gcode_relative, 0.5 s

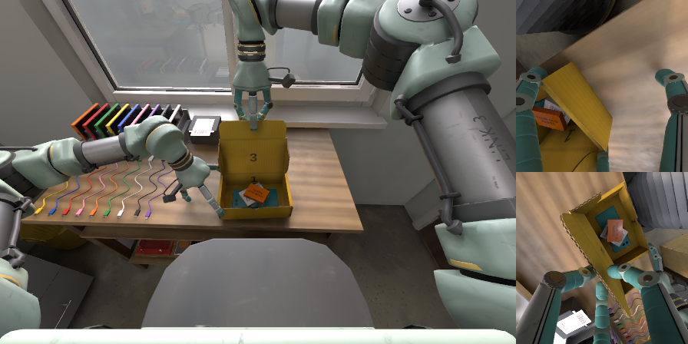R 534 14 240, -17 -1 -99, -52 85 8, 17, tips 0 -15 146, 15 9 146, -15 9 147. L 437 148 44, 1 -29 -96, -3 96 -29, 142, tips 0 83 145, 74 -41 144, -73 -40 144. Base. Head 0 49. Camera 105 2 536, 65 0 -76, 0 -100 0

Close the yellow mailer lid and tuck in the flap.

T1 G91 G1 X-17.2 Y-0.9 Z-0.9 A1.1 B-30.3 C-0.4 S2.9
T1 M100 (thumb) 0.0 0.4 0.0
T1 M100 (index) -6.3 -3.8 0.2
T1 M100 (middle) 6.6 -3.6 0.2
T2 G91 G1 X0.0 Y0.0 Z0.0 A0.0 B0.0 C0.0 S137.5
T2 M100 (thumb) 0.0 9.1 0.1
T2 M100 (index) 19.4 -9.8 -3.2
T2 M100 (middle) -17.9 -8.7 -1.8
